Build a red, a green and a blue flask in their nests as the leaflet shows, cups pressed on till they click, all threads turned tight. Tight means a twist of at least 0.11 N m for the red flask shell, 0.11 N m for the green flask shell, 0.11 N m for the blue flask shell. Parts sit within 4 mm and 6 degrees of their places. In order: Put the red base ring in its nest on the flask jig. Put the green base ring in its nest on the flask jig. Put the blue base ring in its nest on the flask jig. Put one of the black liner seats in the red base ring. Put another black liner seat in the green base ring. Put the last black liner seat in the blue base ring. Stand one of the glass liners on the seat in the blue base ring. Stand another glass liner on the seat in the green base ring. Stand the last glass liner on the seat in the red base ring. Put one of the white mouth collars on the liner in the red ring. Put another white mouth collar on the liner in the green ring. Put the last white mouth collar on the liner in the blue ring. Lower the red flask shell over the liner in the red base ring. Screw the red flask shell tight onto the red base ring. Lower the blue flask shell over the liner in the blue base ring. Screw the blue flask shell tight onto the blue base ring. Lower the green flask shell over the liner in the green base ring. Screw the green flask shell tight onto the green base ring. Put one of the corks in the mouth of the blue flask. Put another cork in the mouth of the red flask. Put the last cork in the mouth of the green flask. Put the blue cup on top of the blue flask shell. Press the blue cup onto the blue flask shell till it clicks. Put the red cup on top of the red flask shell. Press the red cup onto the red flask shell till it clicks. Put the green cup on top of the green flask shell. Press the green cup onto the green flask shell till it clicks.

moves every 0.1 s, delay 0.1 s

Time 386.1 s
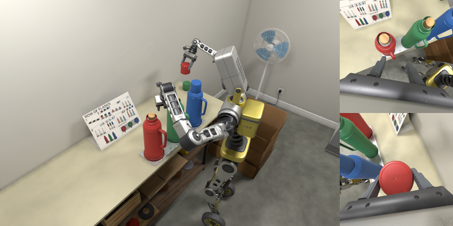C540 R528728673459584465436500577079e605702649 L490707512490591540597500525055e522687430

R479472459500505500500
R480474457500505500500
R482477459499505500500
R486481463499505500500e501489496
R490486471500505501500
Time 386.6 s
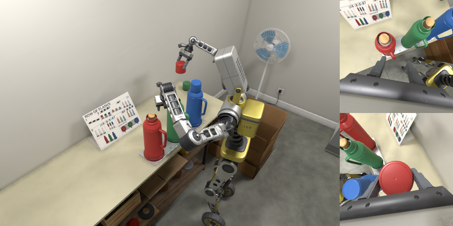C540 R518714652456584470443500582079e605696648 L490707512490591540597500525055e522687430

R494491480
R497496491499501500500
hold
R500500500
hold
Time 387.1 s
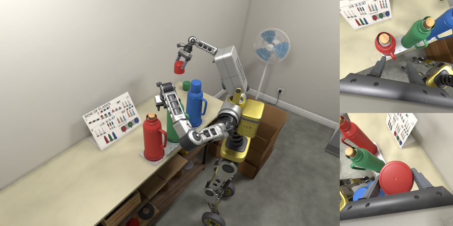C540 R515710644454584471447500585079e605694647 L490707512490591540597500525055e522688430

hold
B500500504
B500500511
B500500520
R499500499 L500500499 B500500528
B500500536
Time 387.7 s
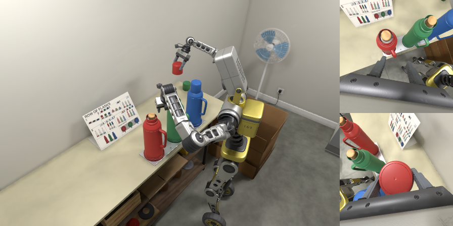C540 R510710640455584469443500582079e601694647 L490707507488591540596500529055e525688427

L500500499 B500500543
B500500550
B500500556
R500500499 B500500562
L500500499 B500500568
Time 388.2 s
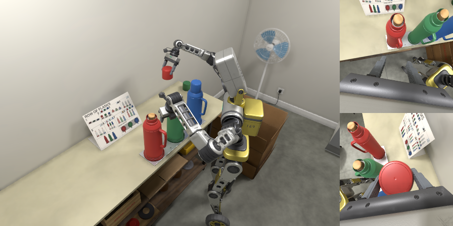C540 R490710620462584461429500570079e580693644 L495707486481591537589500546055e542688415

R499500499 B500500572
B500500576
B500500579
B500500581
L501500500500499500500 B500500583
